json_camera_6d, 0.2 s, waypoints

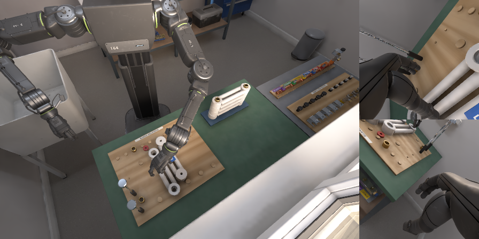R -508 66 814, -2 54 84, 68 62 -38, 54, tips 12 6 104, 20 73 106, 5 72 105, -9 34 56, -18 33 50. L -81 216 772, 8 68 73, 84 -44 31, 80, tips 13 7 104, 20 -86 105, 5 -86 106, -8 -34 56, -18 -33 49. Base. Camera 1642, 2 -54 -84
{"right": {"position": [-0.508, 0.066, 0.814], "rotation": [0.729, -0.566, 0.384, 0.684, 0.620, -0.385], "gripper": 0.054, "thumb": [0.012, 0.006, 0.104], "index": [0.020, 0.073, 0.106], "middle": [0.005, 0.072, 0.105], "ring": [-0.009, 0.034, 0.056], "little": [-0.018, 0.033, 0.050]}, "left": {"position": [-0.081, 0.216, 0.772], "rotation": [-0.530, -0.587, 0.612, 0.844, -0.436, 0.312], "gripper": 0.080, "thumb": [0.013, 0.007, 0.104], "index": [0.020, -0.086, 0.105], "middle": [0.005, -0.086, 0.106], "ring": [-0.008, -0.034, 0.056], "little": [-0.018, -0.033, 0.049]}, "base": [0.000, 0.000, 0.000]}

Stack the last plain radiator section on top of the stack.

{"right": {"position": [-0.510, 0.066, 0.815], "rotation": [0.730, -0.567, 0.383, 0.684, 0.619, -0.386], "gripper": 0.054, "thumb": [0.012, 0.006, 0.104], "index": [0.020, 0.073, 0.106], "middle": [0.005, 0.072, 0.105], "ring": [-0.009, 0.034, 0.056], "little": [-0.018, 0.033, 0.050]}, "left": {"position": [-0.083, 0.216, 0.772], "rotation": [-0.529, -0.587, 0.613, 0.844, -0.436, 0.311], "gripper": 0.080, "thumb": [0.013, 0.007, 0.104], "index": [0.020, -0.085, 0.105], "middle": [0.005, -0.086, 0.106], "ring": [-0.009, -0.033, 0.055], "little": [-0.018, -0.033, 0.049]}, "base": [0.000, 0.000, -0.001]}
